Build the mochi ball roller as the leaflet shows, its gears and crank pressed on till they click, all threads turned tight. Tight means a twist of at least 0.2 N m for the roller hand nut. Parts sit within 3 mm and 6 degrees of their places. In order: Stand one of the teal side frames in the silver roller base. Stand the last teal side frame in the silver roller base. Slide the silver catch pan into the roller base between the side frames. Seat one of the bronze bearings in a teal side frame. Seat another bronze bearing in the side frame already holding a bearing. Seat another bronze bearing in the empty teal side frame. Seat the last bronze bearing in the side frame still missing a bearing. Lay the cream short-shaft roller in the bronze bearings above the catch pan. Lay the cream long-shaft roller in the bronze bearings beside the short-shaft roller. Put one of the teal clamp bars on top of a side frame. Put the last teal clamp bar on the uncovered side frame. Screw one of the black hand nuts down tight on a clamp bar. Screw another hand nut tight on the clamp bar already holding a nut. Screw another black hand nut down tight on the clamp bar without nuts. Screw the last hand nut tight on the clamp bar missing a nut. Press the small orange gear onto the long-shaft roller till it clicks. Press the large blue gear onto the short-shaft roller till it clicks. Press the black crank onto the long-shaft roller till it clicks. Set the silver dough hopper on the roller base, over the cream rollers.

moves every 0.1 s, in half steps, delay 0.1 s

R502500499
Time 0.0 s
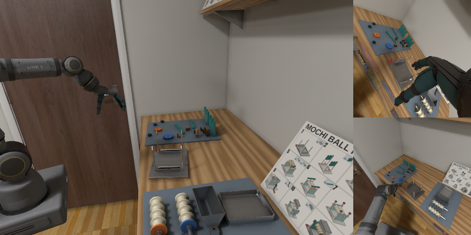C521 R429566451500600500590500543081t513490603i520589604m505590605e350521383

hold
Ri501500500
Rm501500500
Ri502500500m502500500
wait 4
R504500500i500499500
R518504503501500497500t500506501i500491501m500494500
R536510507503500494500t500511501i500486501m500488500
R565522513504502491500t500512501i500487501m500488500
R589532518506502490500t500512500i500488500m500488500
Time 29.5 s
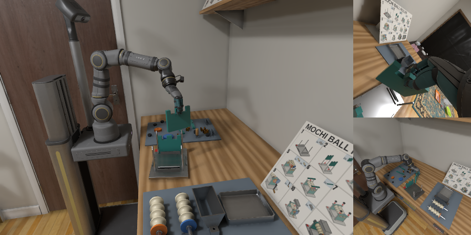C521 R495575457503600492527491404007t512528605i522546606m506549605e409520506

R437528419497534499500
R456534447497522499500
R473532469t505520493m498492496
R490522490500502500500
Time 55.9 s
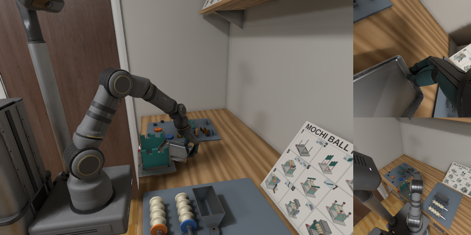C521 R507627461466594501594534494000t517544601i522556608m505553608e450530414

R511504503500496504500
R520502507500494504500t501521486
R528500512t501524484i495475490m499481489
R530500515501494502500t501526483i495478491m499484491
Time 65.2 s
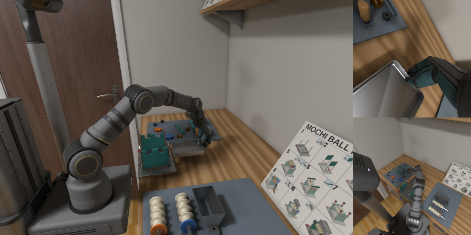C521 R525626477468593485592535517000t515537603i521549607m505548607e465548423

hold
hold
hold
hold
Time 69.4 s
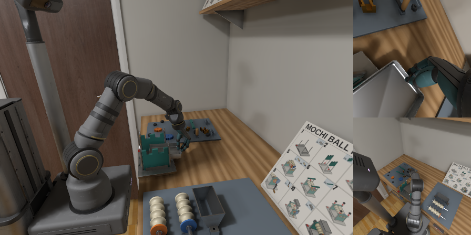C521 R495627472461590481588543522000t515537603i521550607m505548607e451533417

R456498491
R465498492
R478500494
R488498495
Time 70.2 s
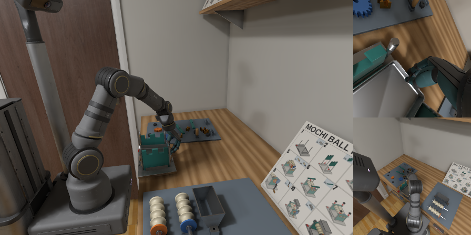C521 R486627470460590480587544522000t515537603i521550607m505548607e448530415

hold
R502510499499498503500
R501522502499496503500
R503526501
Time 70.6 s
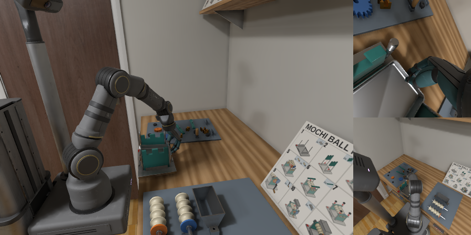C521 R486629470460589480587544523000t515537603i521550607m505548607e449531416

R503520501500498500500
R502514499
R502510499501500497500
R504506500501500495500t503521489i497490497m499491496
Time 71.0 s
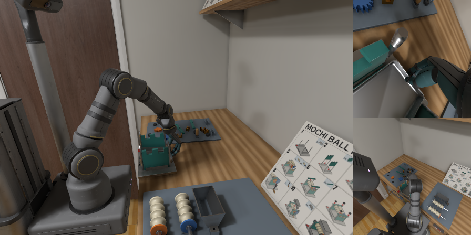C521 R486632471460589479587544524000t515537604i521549607m505548607e450532418

R504504500500500493500
R503504498501500490500
R501504497502500487500
R498504497504500486500
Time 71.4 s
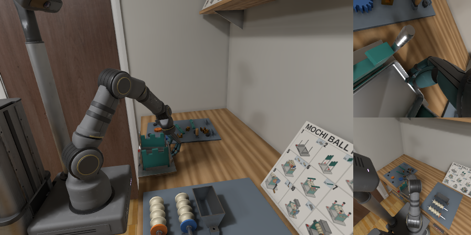C521 R486633471465592480589539524000t514535604i520547606m505546607e448531418

R498504497502500487500
R498504497
hold
hold
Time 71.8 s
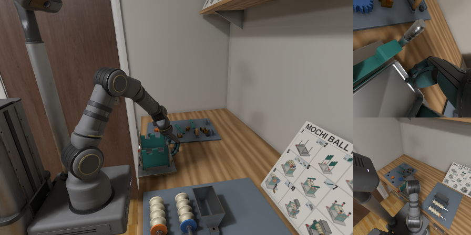C521 R486632471472594482591532525000t514536604i520548607m505546607e445530418

hold
hold
hold
R502494496
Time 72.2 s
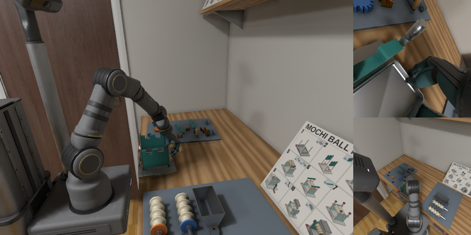C521 R486632471472594482591532525000t514536604i520548607m505546607e445530418

R502486496
R502476496
R503472498
R502478499
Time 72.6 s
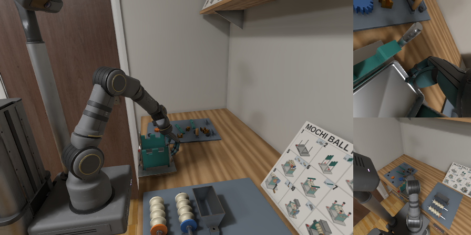C521 R486630471472594481591532525000t515536604i520549607m505547607e444529416

hold
hold
hold
R502498499499500505500
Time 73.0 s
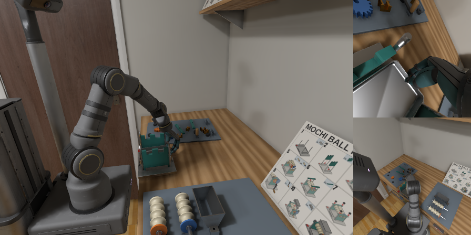C521 R486628471472594481591533525000t515536604i520549607m505547607e444529416

R502500499496498509500
R503500501494498513500
R503500501494498513500
R503500501495498515500
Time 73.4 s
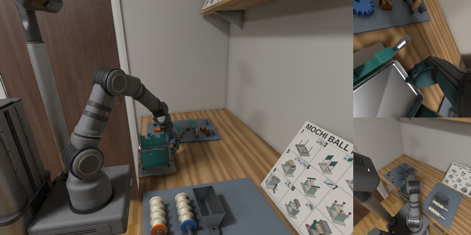C521 R486628471467592478589538524000t515536604i520549607m505547607e446530417

R503500501496498514500
R503508501496498509500
R502516499t503522488m500493496
R501520497
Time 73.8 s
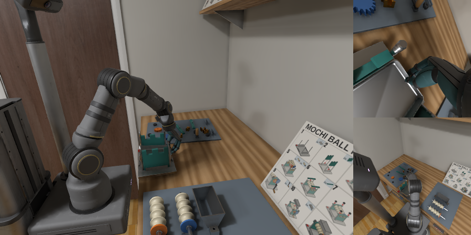C521 R486629471461589475586544524000t515536604i520549607m505547607e449532418

R501518497
R502514499
R503510498502500499500
R504506500501500495500
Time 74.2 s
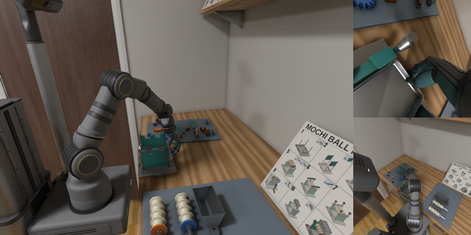C521 R486632471461589475586544525000t515537603i520549607m505547606e450533419

R504506500502500492500
R503506498500500488500
R501504497502500487500t504522489i499493498m500494498
R498504497502500487500
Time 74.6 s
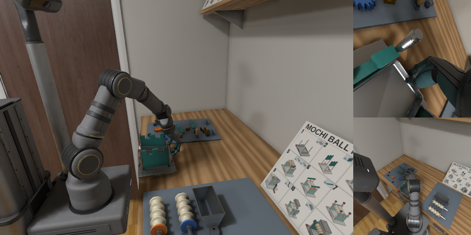C521 R486633471467591476589539525000t514535604i520546606m505545606e448532419

R498504497502500487500
R499506498
hold
R502506499500500500500
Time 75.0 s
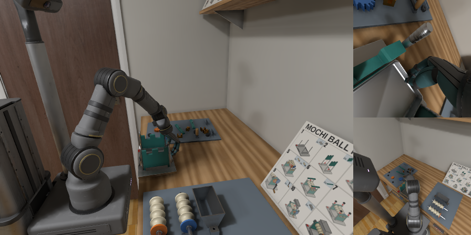C521 R486632471473594477591532526000t515535604i521547607m505545606e445531419

hold
hold
R502496499
R502486499
R502478499
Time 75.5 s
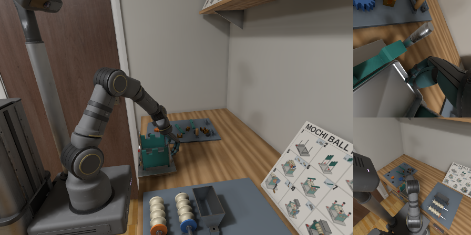C521 R486632471473594478591532526000t515535604i521548607m505546607e445530419

R503472498
R503478498t503523488i498491496
Rt503522488m499493496
hold
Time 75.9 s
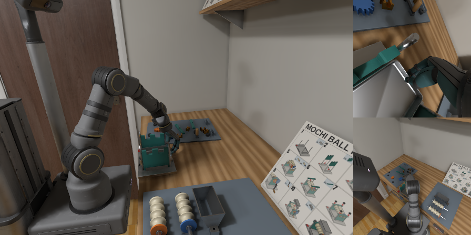C521 R486628471473594477591532526000t515536604i521549607m506547607e444529417

R499498498
hold
hold
R502500499499500505500
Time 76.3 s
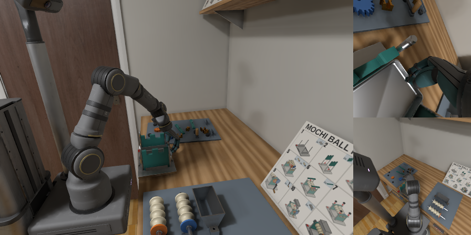C521 R486628471473594477591532526000t515537603i522550607m505548606e444529417

R502500499497500511500
R500500500496500514500
R500498500496498514500
R500498500498498513500
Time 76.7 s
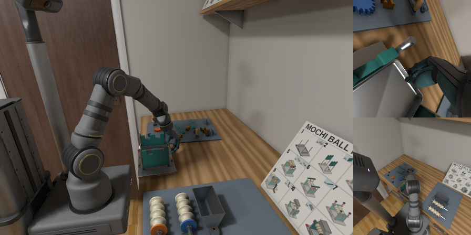C521 R486629471468592476589538525000t515537603i522550607m505548606e446530418

R500500500498500513500
R502506499
R502512499499500505500
R502516499
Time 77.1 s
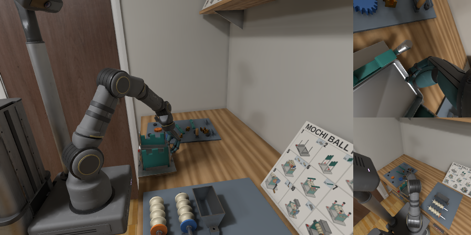C521 R486629471462589475587544525000t515537603i522550607m505548606e448532418

R499518498
R502514499500500500500
R502510499501500497500
R504504500501500495500
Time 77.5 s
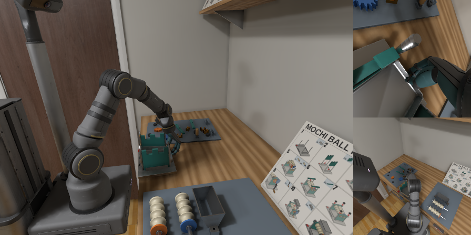C521 R486632471462589474586544525000t515537603i522549606m505548606e449533419

R504502500502500492500
R502502499503500489500
R501502497503500485500
R499502498503500485500
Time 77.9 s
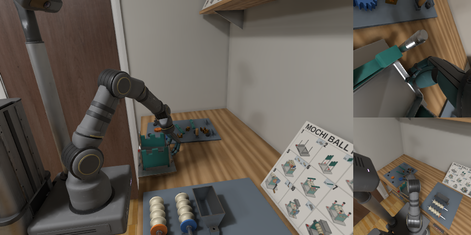C521 R486632472467591476589538526000t515536603i521548606m505546606e447532420

R496502498502500487500
hold
hold
hold
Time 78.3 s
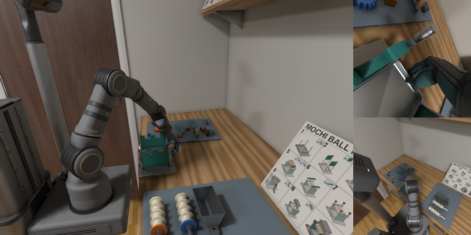C521 R485632471474594477591532526000t515536603i521548606m505547606e444531420

R502498499
hold
hold
hold
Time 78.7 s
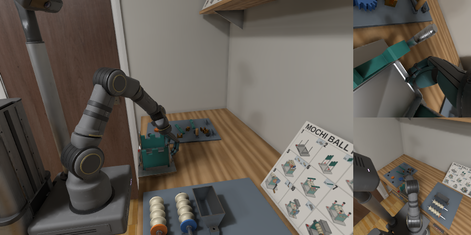C521 R485632471474594476591532526000t515536603i522549606m505547606e444530419

R502498499
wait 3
Rt503520490i497491497m500494498
R502500499t501510496i499496499m500497499
Rt500499500i501500500m500500499
Ri500501500m500501500
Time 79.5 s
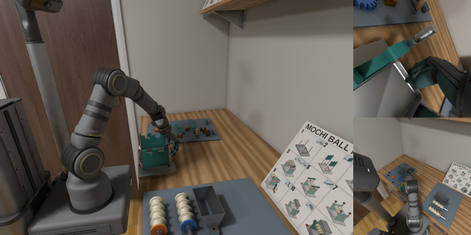C521 R485632471474594477591532526001t515535604i522549606m505547606e444530419

Rt500499500i500502500m500502500
Rt500499499i500503500m500503500
Rt500498500i500505500m500504500
Rt499494500i500506500m500505500
Rt499493500i499505499m500503499
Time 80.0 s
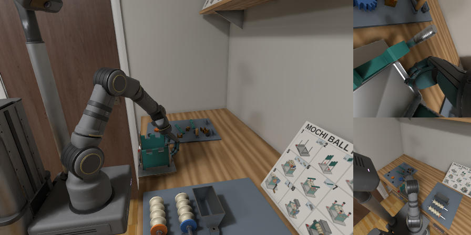C521 R485632471474594476591532526006t514532604i521551606m505551606e444531419

Rt499495500
Rt499498501i499503500
Rt499499501i499501500
Ri500498500
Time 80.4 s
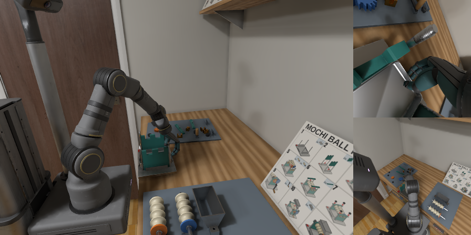C521 R485632471474594476591532526015t513526605i520554605m505553605e444531420

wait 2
R501496497t500499500i500500501m500501500
R501484497t500494500i500506500m500506500
R501468497i500506500
R499452498
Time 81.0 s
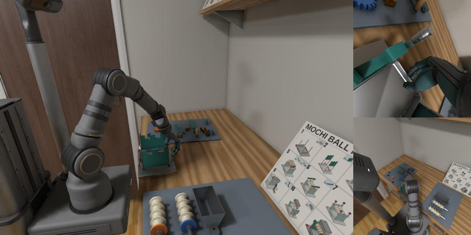C521 R485630471474594476591532526023t513522605i520557605m505557605e444530418

R500440500
R500434500
R502432499500498500500
R502434503502492499500
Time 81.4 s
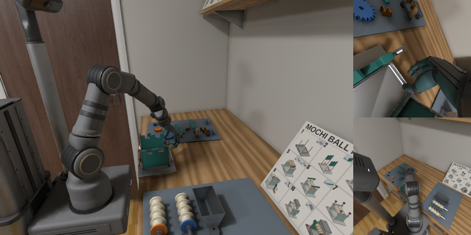C521 R485619471474594477591532526027t513520605i520559605m505559605e441527414

R506436515505482497500
R513444539509468495500
R522452561513454495500
R525464580517446497500
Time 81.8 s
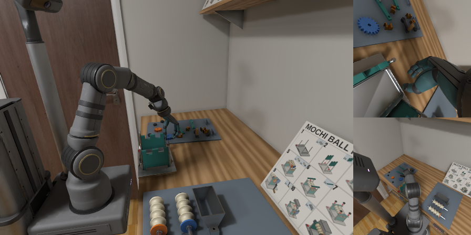C521 R488608478481595477586528544027t513520605i520559605m505559605e439525412

R526476589518446499500
R526486593518448499500
R525498596517448497500
R524510594517448497500
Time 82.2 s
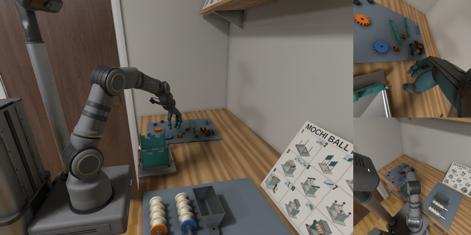C521 R492605495489598482566521572027t513520605i520559605m505559605e447530417

R522518594517450497500
R521528592518452494500
R517538589519452493500
R515550582521452492500
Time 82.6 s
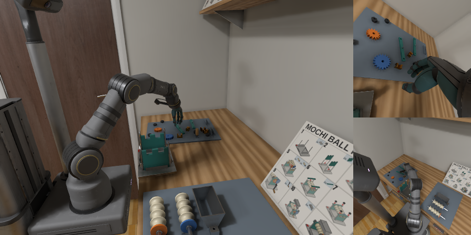C521 R496610512497599489541512591027t513520605i520559605m505559605e457541424

R511560572522452494500
R509570555521454497500
R505574541520458498500
R502564524516468500500
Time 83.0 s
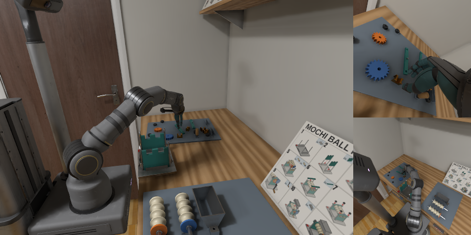C521 R498622524501600501513499599027t513520605i520559605m505559605e467555428

R500548512512478500500
R501526502
R499512498503494501500
hold
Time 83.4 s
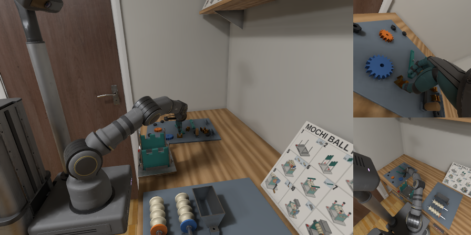C521 R498628526500600506503494600027t513520605i520559605m505559605e470561428

hold
hold
R500512500
R500526500
R500534500
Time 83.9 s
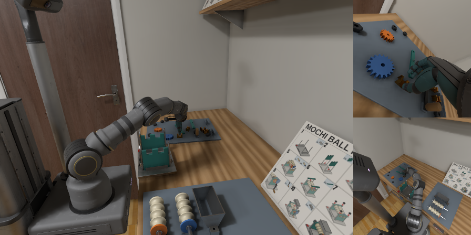C521 R498630526500600506502494600027t513520605i520559605m505559605e471562428

R501534497
R501526497
R501518497
hold
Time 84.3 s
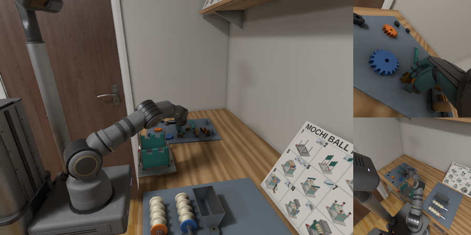C521 R498636526500600506502494600027t513520605i520559605m505559605e472565429

R499504498
hold
Rt500499500
hold
Rt500503500i500497500m500498500
Rt500505500i500495500m500495500
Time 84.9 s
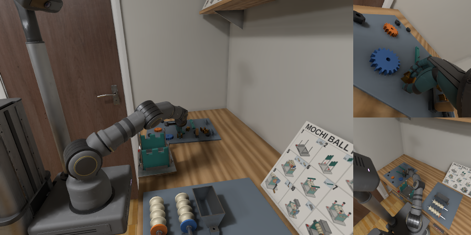C521 R498636526500600505502495600026t512520604i520559605m505559605e471565429

hold
Rt501506500i500495500m500495500
Ri500495500m500495500
Rt501507499i500495500m500495500
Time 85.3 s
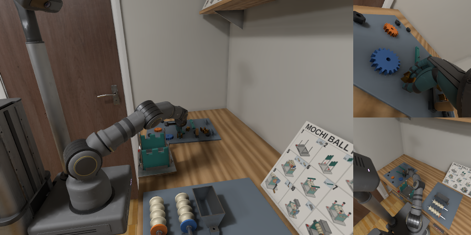C521 R498636526500600505502495600019t512521605i520553605m505553605e471565429

Rt500508499i500495500m500495500
Ri500494500m500495500
Rt501507498i499498499m500499499
Rt501514496i499496498m500496497
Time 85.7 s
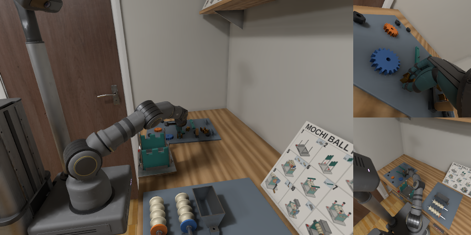C521 R498636526500600505502495600015t512521605i520549606m505549606e471565429

Rt502521493i498494497m500494496
Rt502522493i499493497m499493497
Ri499492497m499493497
hold
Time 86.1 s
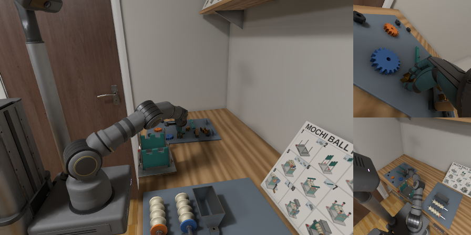C521 R498636525500600505502495600013t512523605i520549605m505549605e471565429

hold
R500484500
R499460498500500500500
R489424488497498499500
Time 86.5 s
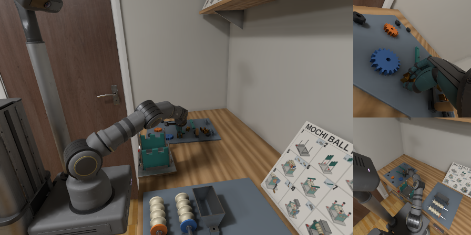C521 R498633526500600505502495600013t512524605i521549605m505549605e471563428

R473398474496494498500
R454392460493490495500
R439400450489486493500
R428418440486484492500
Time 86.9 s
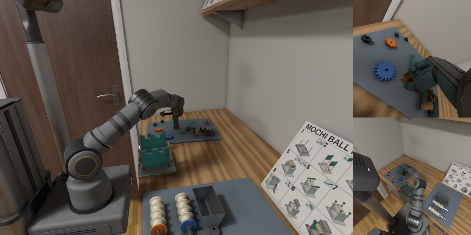C521 R491616520503600501497499600013t512524605i521549605m505549605e467549422

R422432432484484493500
R418448425484486496500
R413460421483488498500
R412476415482490501500
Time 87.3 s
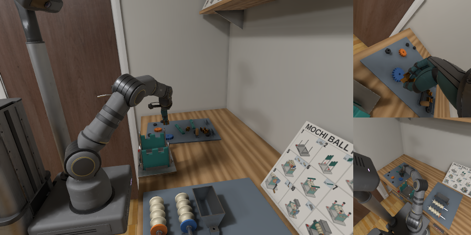C521 R476605507507600493489508599013t512524605i521549605m505549605e458535413

R412488412481492504500
R420504412480496505500
R429516421481496504500
R449524439486498504500
